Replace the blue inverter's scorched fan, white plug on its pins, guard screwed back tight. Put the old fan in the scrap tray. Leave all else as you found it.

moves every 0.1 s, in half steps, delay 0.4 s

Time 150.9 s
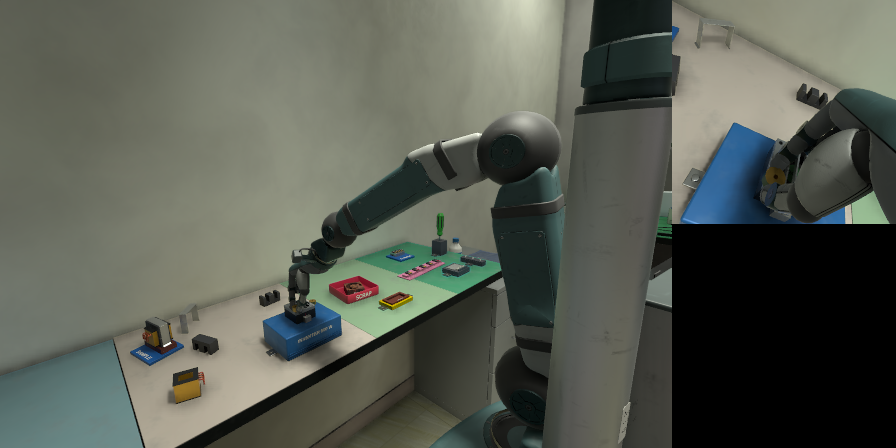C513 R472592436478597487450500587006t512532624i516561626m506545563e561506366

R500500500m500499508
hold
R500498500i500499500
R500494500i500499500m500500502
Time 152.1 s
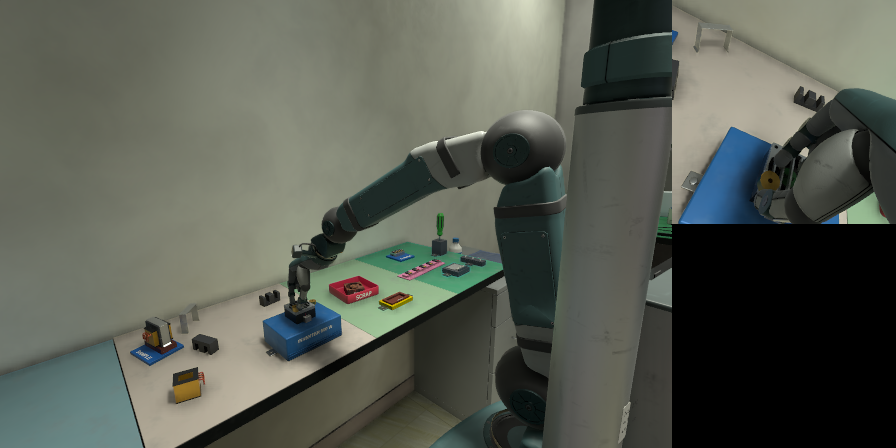C513 R472589436478597488450500587014t514526624i515568626m507543573e562505365

R521500572514484480500
R522510568513484482500
R518520554510486485500
R514530540508490491500
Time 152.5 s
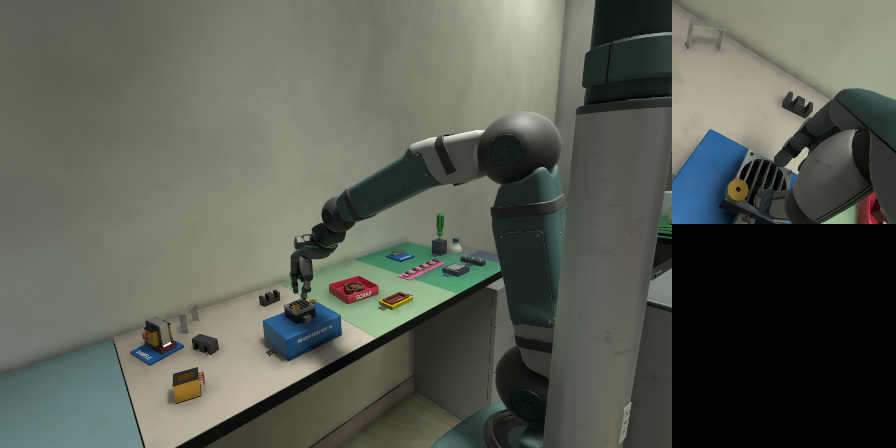C513 R475585446487599492444499583014t514526624i515568626m507543574e560506369

R508530525505494494500
R507524516
R504512508501498498500
R503506503
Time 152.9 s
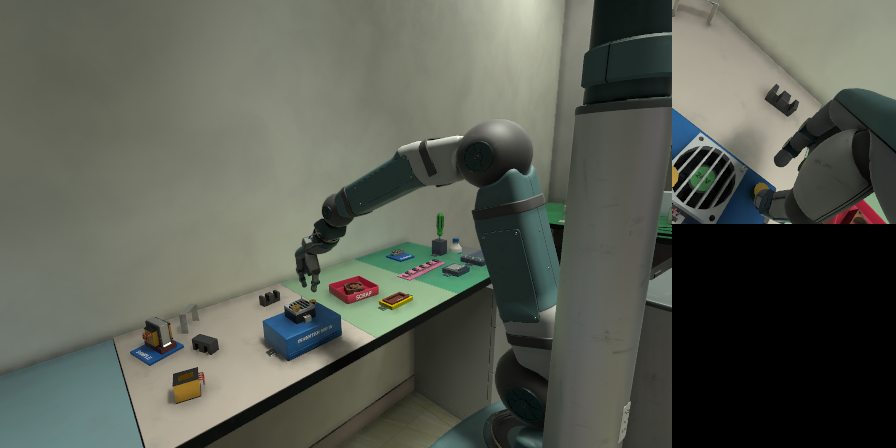C513 R478589457498600499436500577014t514526624i515568626m507543574e556508375

hold
hold
R500510500
R498522499
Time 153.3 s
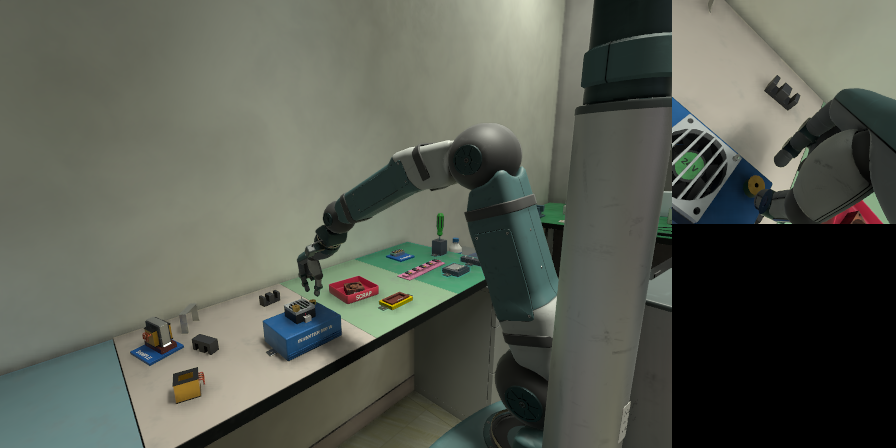C513 R479593459500600500435500576014t514526624i515568626m507543574e554508377

R498528499
R500526500
R500522500
R500518500
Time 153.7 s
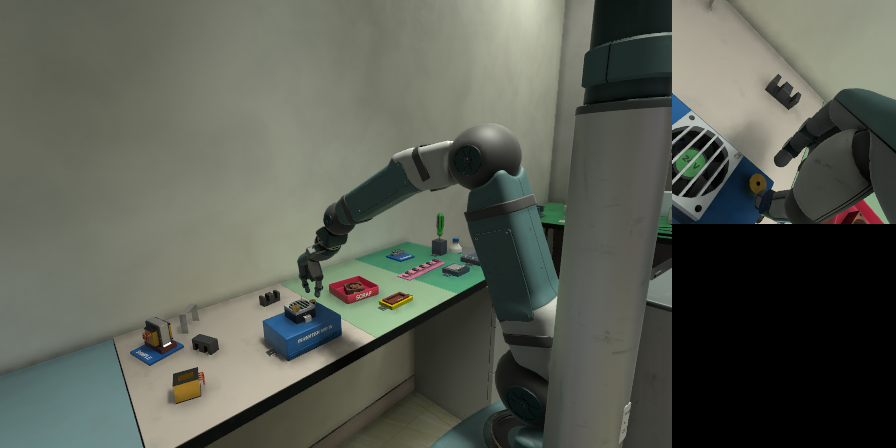C513 R479595459500600500435500576014t514526624i515568626m507543574e554509377

R500510500
hold
hold
Rt501504501i500494500
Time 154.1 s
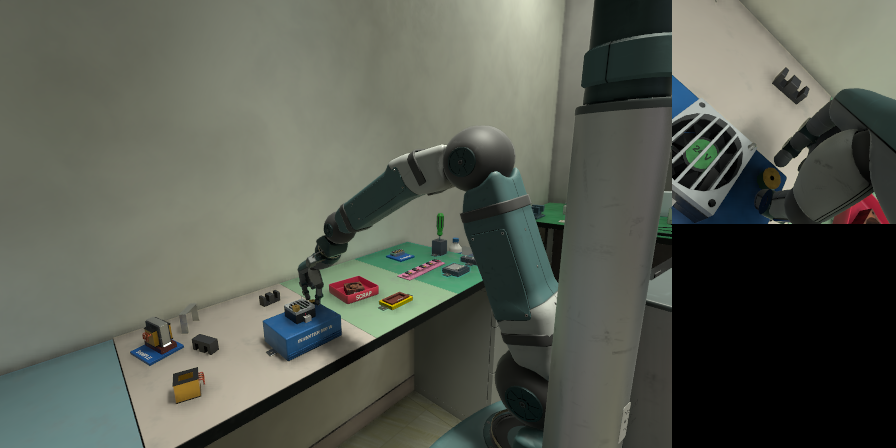C513 R479599459500600500435500576014t514526624i515568626m507543574e553509379

hold
Ri500494500
Rt500505500i501493500
Rt500506500i501494500
Rt500502499i500497499
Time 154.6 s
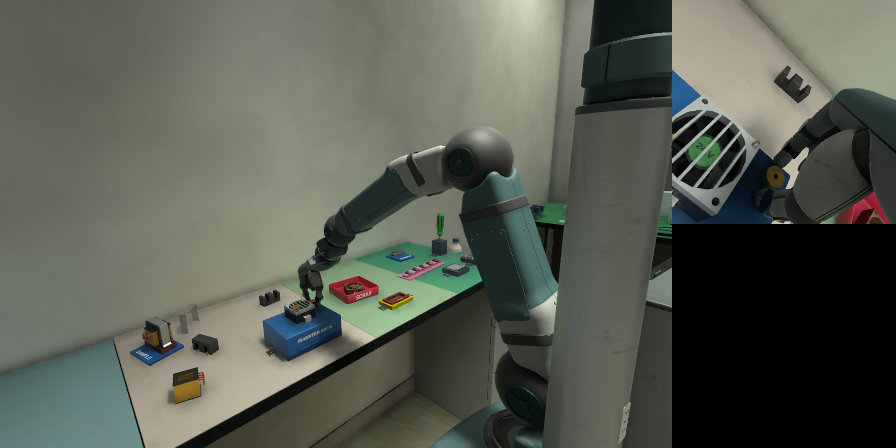C513 R479600459500600500435500576010t515528625i515564626m507543574e553509379

Rt501506498i501494498
Rt501510497i501490496m500500497
Rt501512496i502489496
Rt501511497m500500497
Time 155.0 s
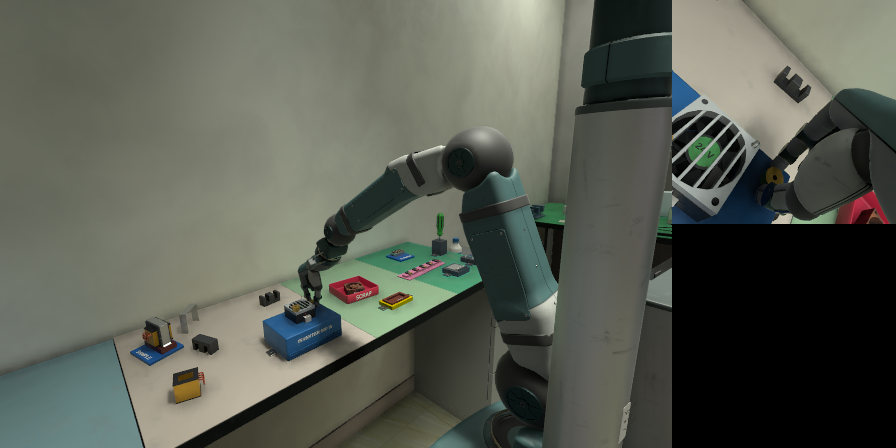C513 R479600459500600500435500576006t515531625i516560627m507543574e553509379

Rt501512497i502489497m500500497
Rm500500497
Rm500500497
hold
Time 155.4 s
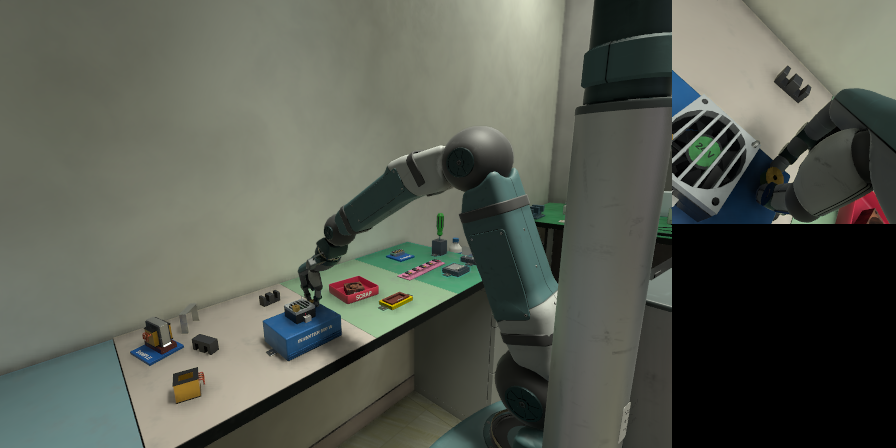C513 R479600459500600500435500576005t515531624i516559625m507543571e553509379

R500494500m500500497
R500486500
R500476500
R500470500m500500497
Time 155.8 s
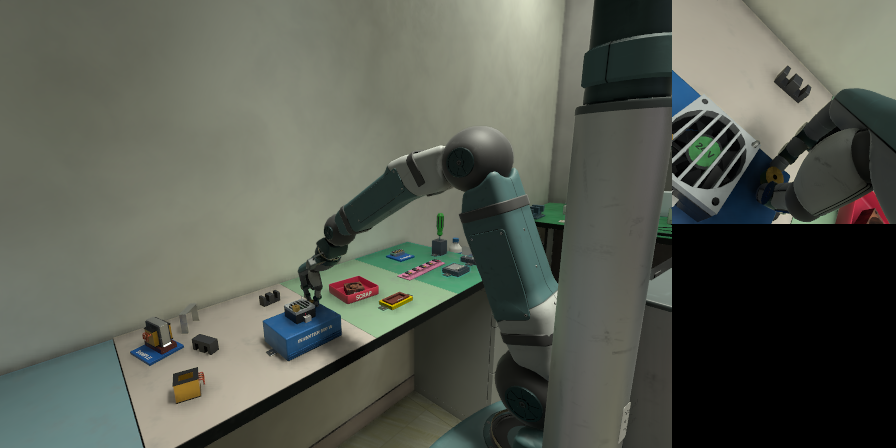C513 R479600459500600500435500576005t515532625i516560626m507543568e553509379

R500462500
R498456499
R491460490500498500500m500501499
R483470480500494500500
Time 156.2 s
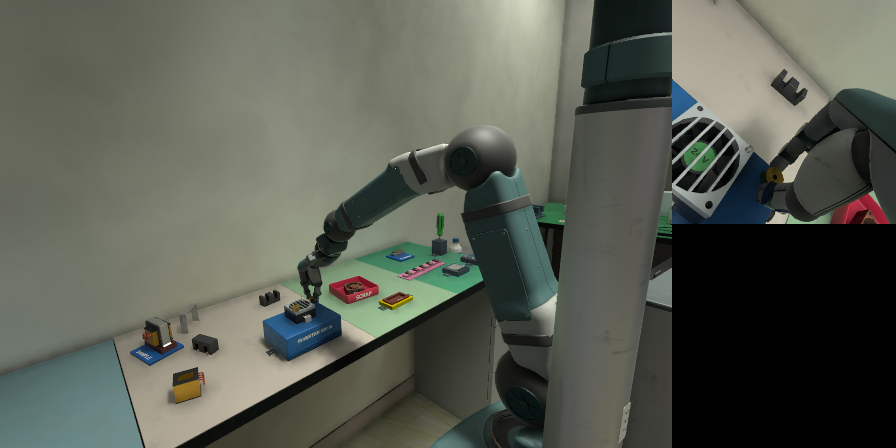C513 R479596459500600500435500576005t515532625i516560626m507543565e554509378

R478486476500492500500
R478496476500494500500
R480506481500494500500
R486508486
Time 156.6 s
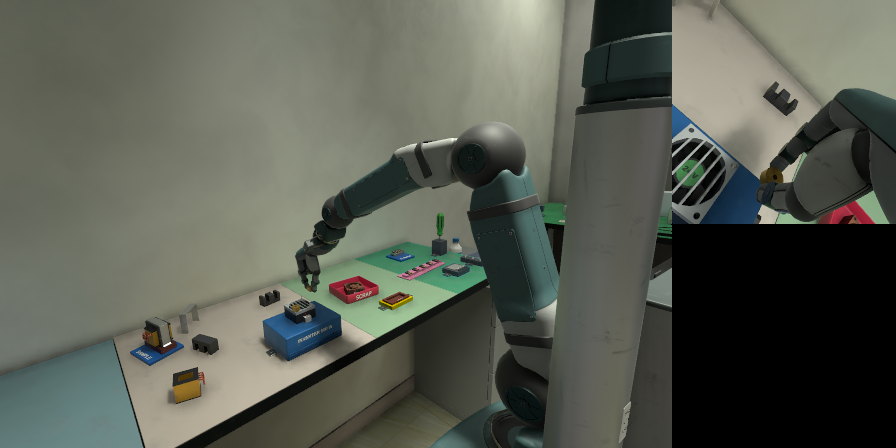C513 R477588457500600500433500575005t515532625i516560626m507544563e555508375

R492506491500498500500
hold
R498500499
hold
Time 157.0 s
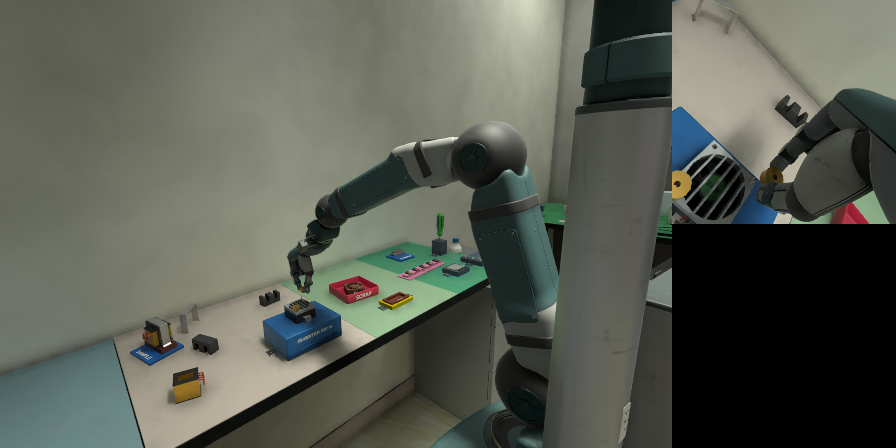C513 R474588453500600500430500572005t515532625i516560626m507544563e555508375

hold
R500504500
R497506500502500501500
R497508500t502511497
R500506500
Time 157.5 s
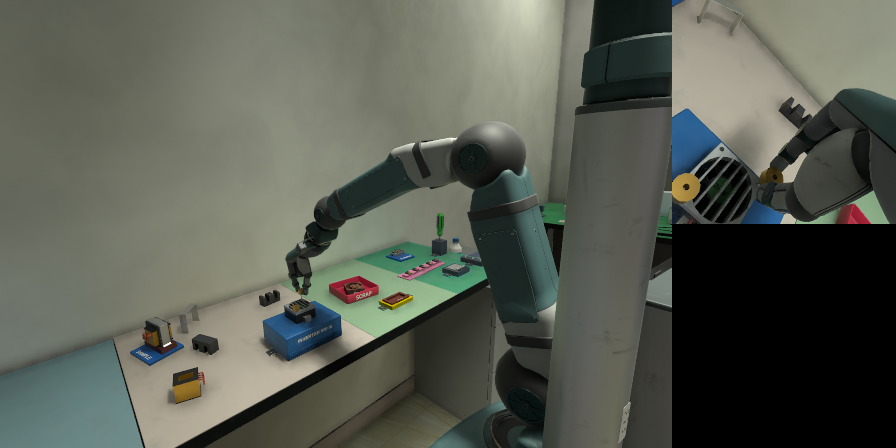C513 R473589453500600500430500572005t515532625i516560626m507544563e554508375

R502506501
R500506500
R500508500
R500506500
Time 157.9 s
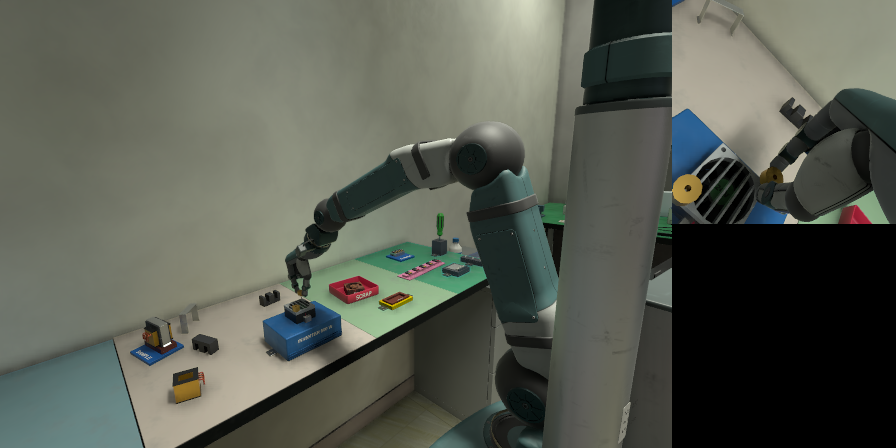C513 R473590453499600501430499572005t516531625i516560626m507544563e554508375

hold
hold
Rt501509498i501491497
Rt500503499i500497499
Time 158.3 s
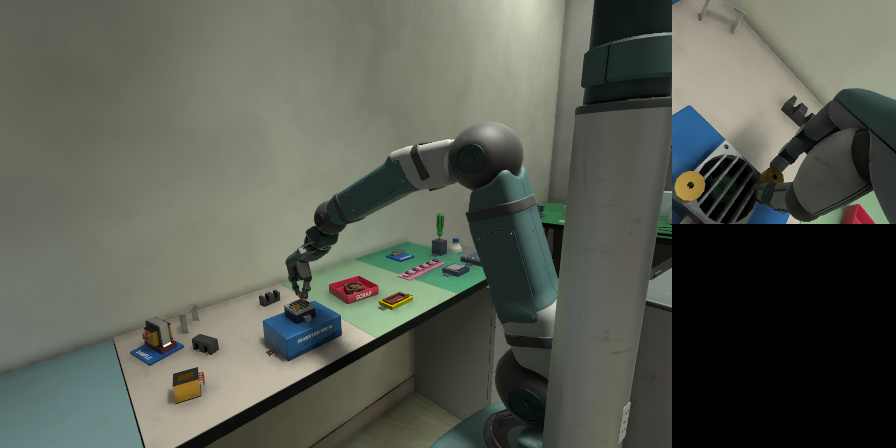C513 R473591453499600501430499572005t516531625i516559626m507544563e554508375

Rt500499500i500501500
Rt500497500i500503500
Rt500495500i500505500
Rt500493499i499509499m500501503
Rt500497500i499506500m500499504
Rm500499508
Rt500502500m500500505
Ri500499500m499500504
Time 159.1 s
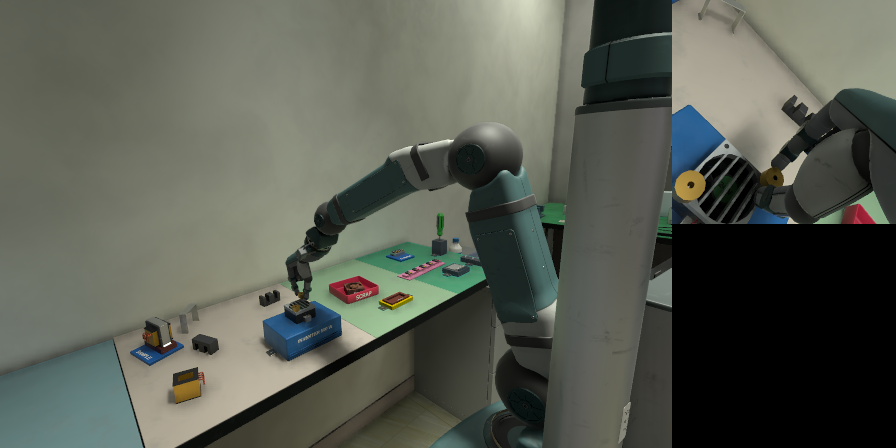C513 R473591453499600501430499572013t515526625i516565626m507545563e554508375

R500500503t500501500m499500502
R502502523500504500500m500500502
R499506538498506499500m500500502
R477506509498498499500m500500502
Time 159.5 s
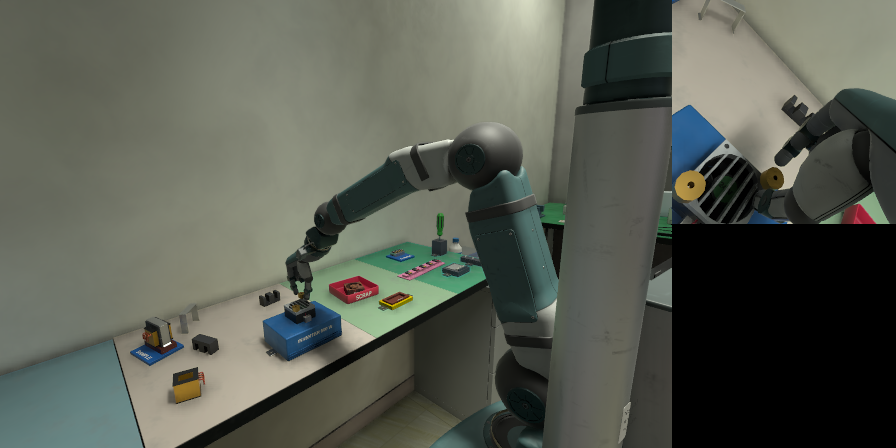C513 R473591453499600501430499572015t515526624i515569626m507544570e554508375

R459502468500490500500m500500502
R485500443500490500500t502507499m500500502
R525500448t506511499
R557498488500506500500t502504499
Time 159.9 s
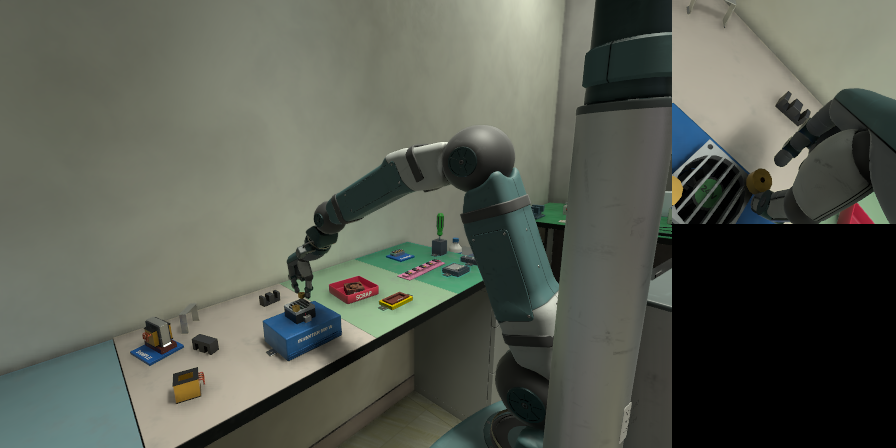C513 R472592457500600500431500572021t513520625i515568626m506544572e551509378

R554498532500514500500
R517504558t500499500
R478502555i500491498
R446500515500494500500i500497499
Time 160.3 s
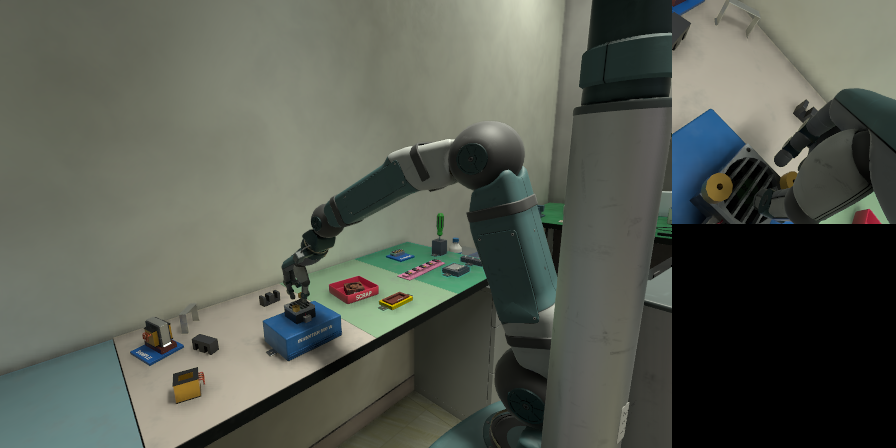C513 R474592448500600500429500570015t515527624i516571627m506543574e556507373

R446500468500488500500
R483498442502490501500
R523500447t509509500
R554500488500506500500t503504500
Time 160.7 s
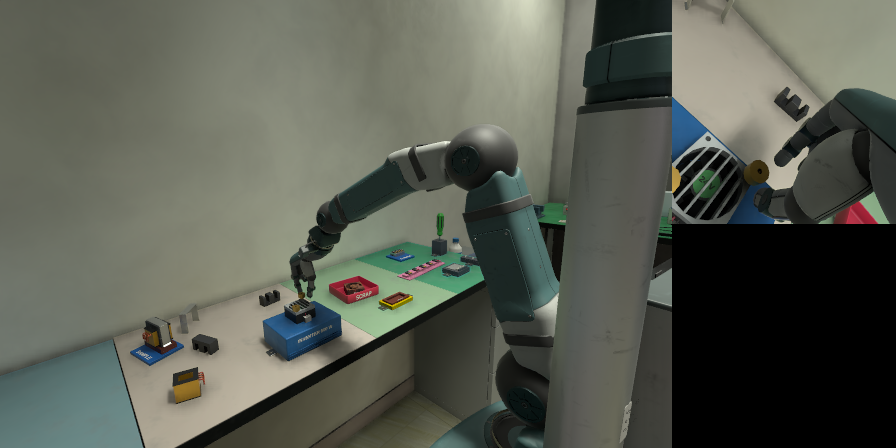C513 R472592457501600499431501573017t511523624i515567625m506544574e551509378

R557498532500514500500
R517502558t499500500
R478502555i500492499
R447500513500494500500
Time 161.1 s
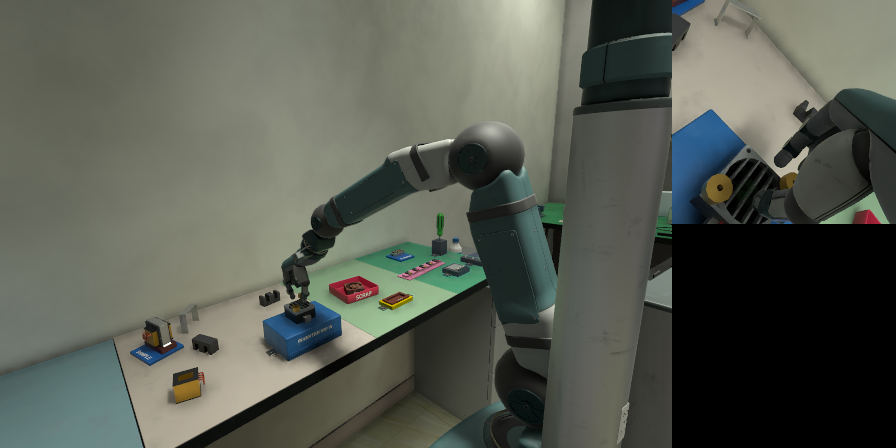C513 R474592448500600500429499570015t516527624i516570626m506544574e556507373

R446500468500488500500i500499500
R485498440502490501500
R523500447t510509499
R554500488500506500500
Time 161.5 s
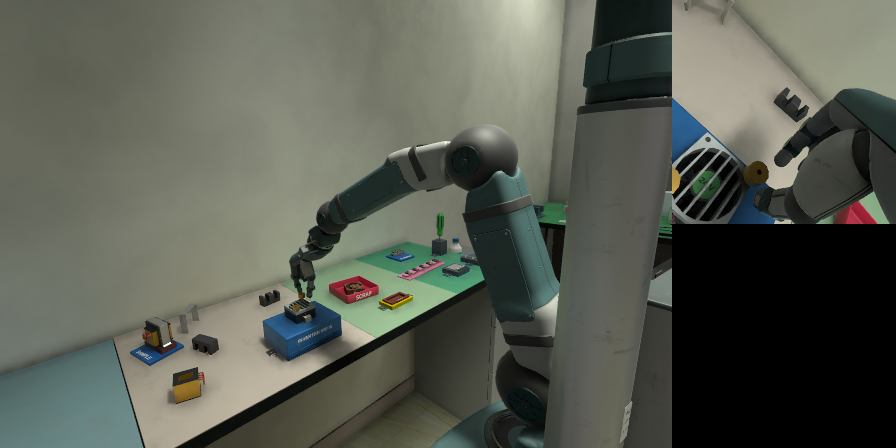C513 R472592457500600500431501573017t510523625i515567625m506544574e551509378

R556498533498514499500t501501500
R517502558498512499500
R480502556i500492499
R447500513500494500500
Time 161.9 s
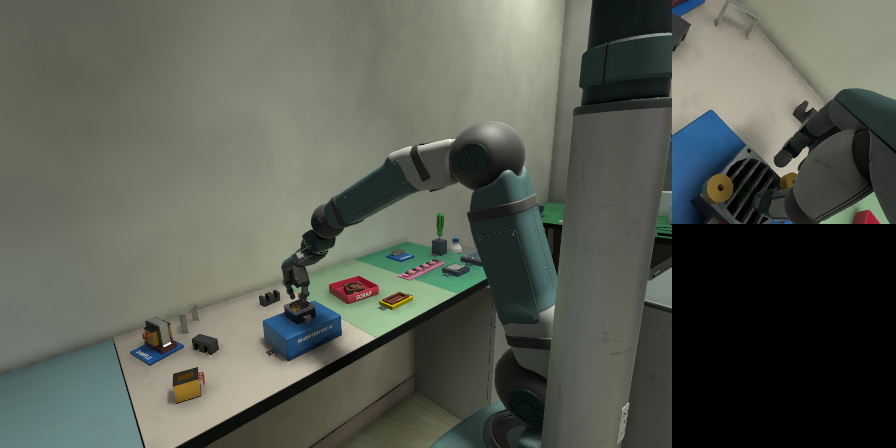C513 R474592448499600501429499570015t516527624i516570626m506544574e556507373

R446502468500486500500i500499500
R485498440i500501500
R523500447t509509499i500501500
R554500488500506500500t503504499
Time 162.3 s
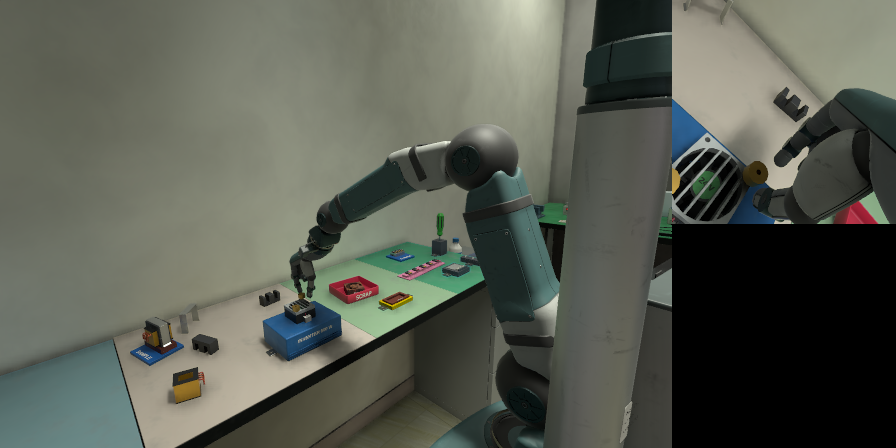C513 R472592457500600499431501573017t511523625i515567625m506544574e551509378

R556498533500512500500t500501500
R517502558498512499500
R478502555498504499500i499491498
R447500513500494500500i500497499
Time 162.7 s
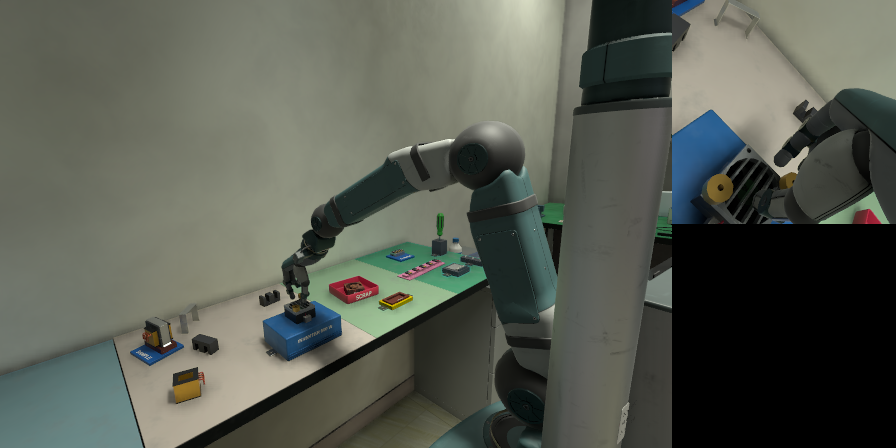C513 R474592448500600500429499571015t516527624i516570626m506544574e556507373

R446502468500486500500i500499500
R485498443
R522500445t510509499
R556500486500506500500
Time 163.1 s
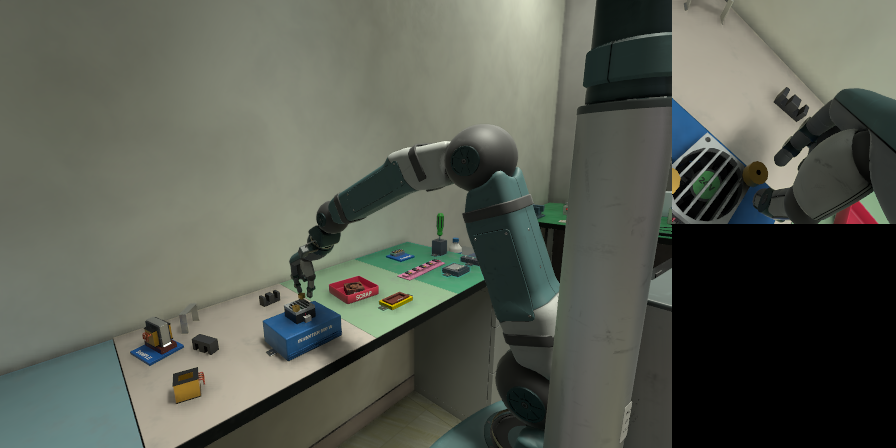C513 R472592457500600499431501573017t510523625i515567625m506544574e551509378

R557498532500514500500t501501500
R517502558
R478502555500504500500i499491499
R446500515500494500500i499497499
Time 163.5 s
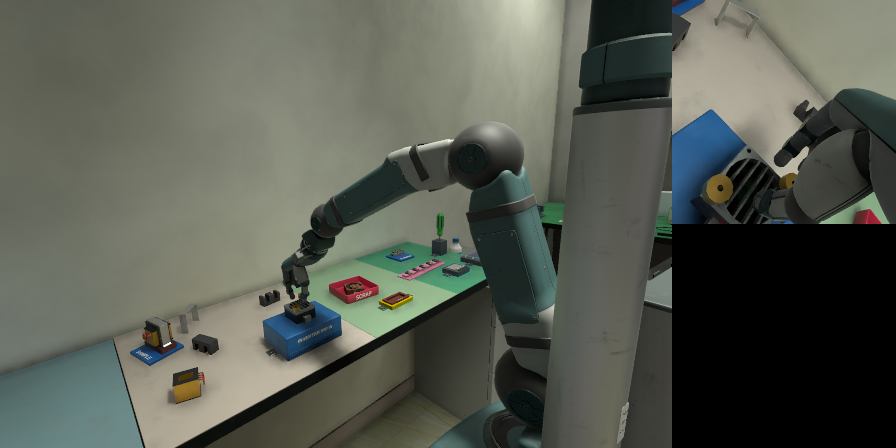C513 R474592448500600500429500570015t516527624i516570626m506544574e556507373

R446500468500488500500i500499500
R483498442502490501500
R523500447t508509499i500501500
R556500486500506500500t503504499
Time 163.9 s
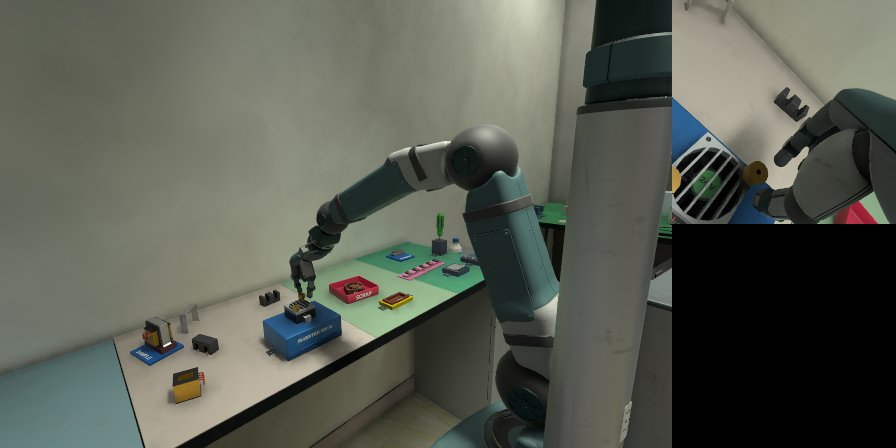C513 R472592457500600499431501573017t511523625i515567625m506544574e551509378

R557498532500514500500t501501500
R517502558498512499500t499500500
R480502556498504499500i500491499
R447500513500494500500i500497500
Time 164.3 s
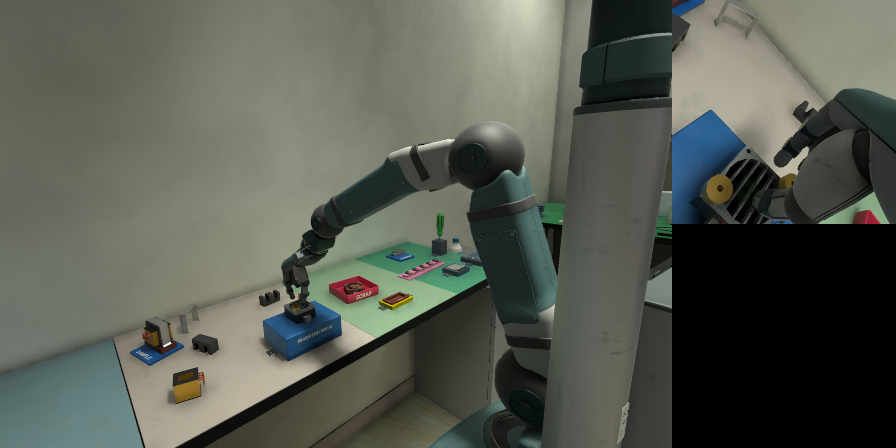C513 R474592448499600501429499570015t516527624i516570626m506544574e556507373

R446500468500486500500i500499500
R485498443t505503500
R523500447t510509500
R554500488500506500500t504504500
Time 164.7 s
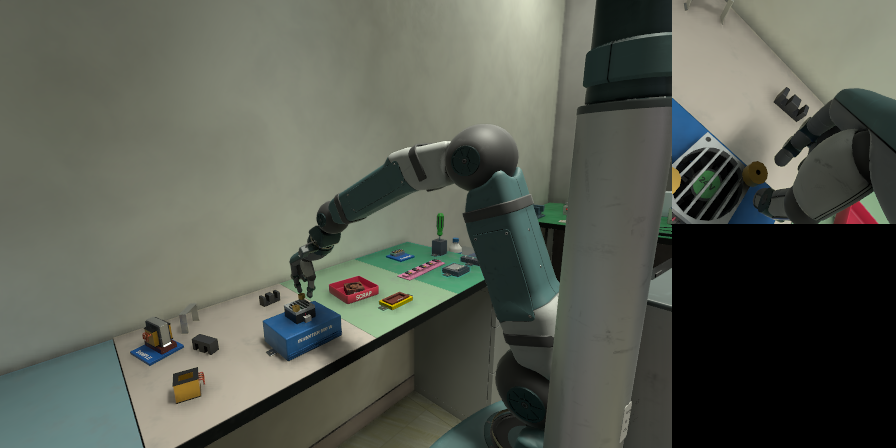C513 R472592457500600499431501573017t510523624i515567625m506544574e551509378

R557498532500514500500t501501500
R517502558
R480502556t499499500i499491499
R449500515500494500500i500497500
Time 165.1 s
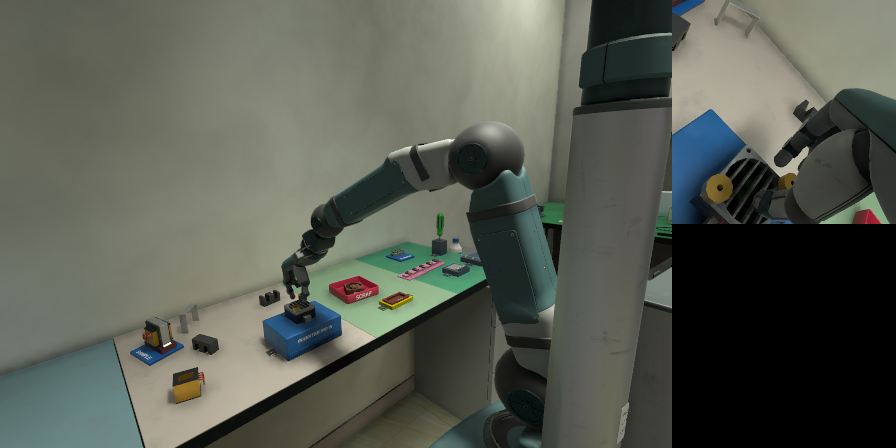C513 R474592448500600500429500570015t516527624i516570626m506544574e556507373

R446502468500488500500i500499500
R485498443502490501500t504504500
R522500445t512508500
R554500485500506500500t506505500
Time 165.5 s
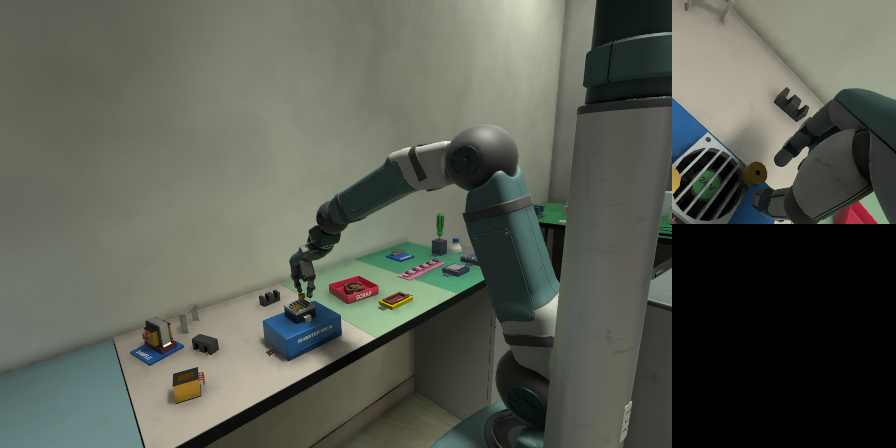C513 R472592457500600499431501573017t511523625i515567626m506544574e551509378

R557498529500514500500t501501500
R519502537498508499500
R491502526498502499500
R480500509500498500500i499494499
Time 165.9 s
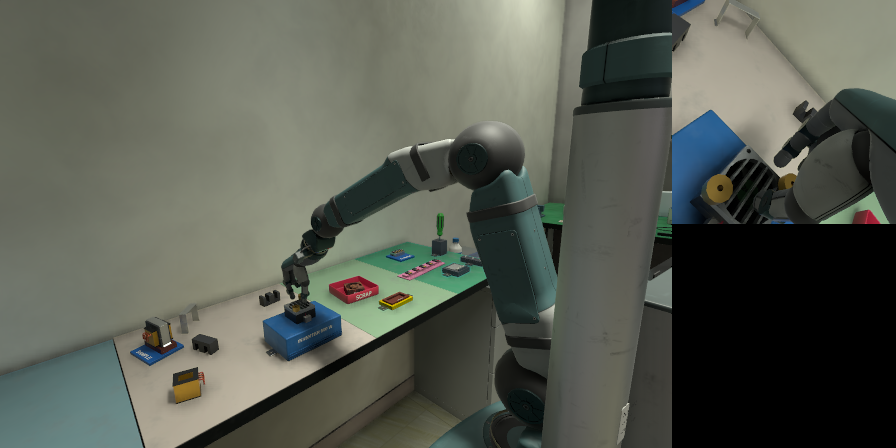C513 R474592448500600500429499570014t516526625i516568626m506544574e556507373

R484500500
R496500499500498500500i500499500
R498500499i500501500
Ri500501500
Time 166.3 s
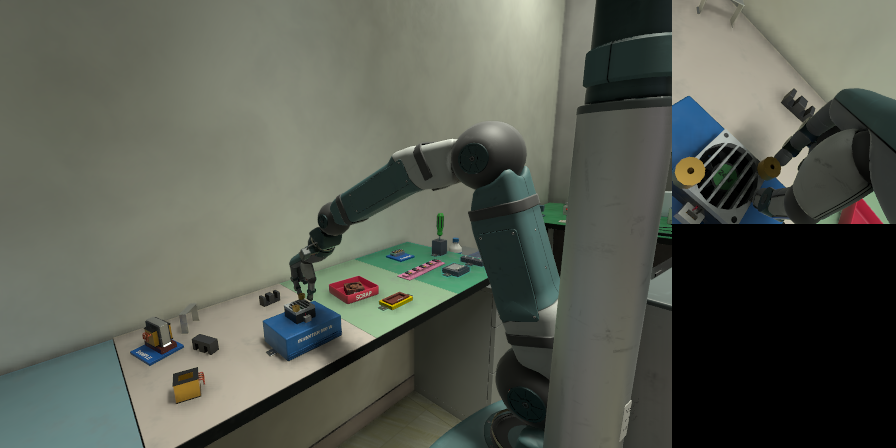C513 R474592453500600500431500572014t515526625i515567626m506544574e554508375

hold
R502498504
R501500524500504500500
R498500540500506500500
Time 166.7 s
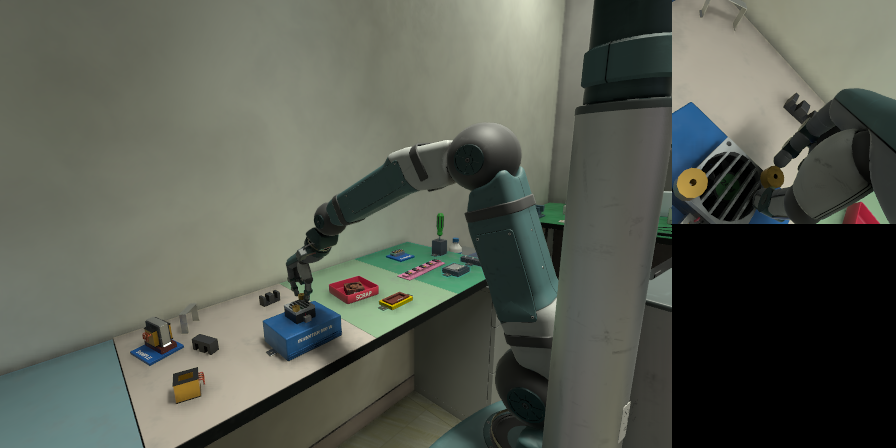C513 R473592453500600500430500572014t515526625i515567625m506544574e553508375

R477502512500498500500
R460500470502490501500t499504499
R483498442502490501500t502507499
R522500445t508511499
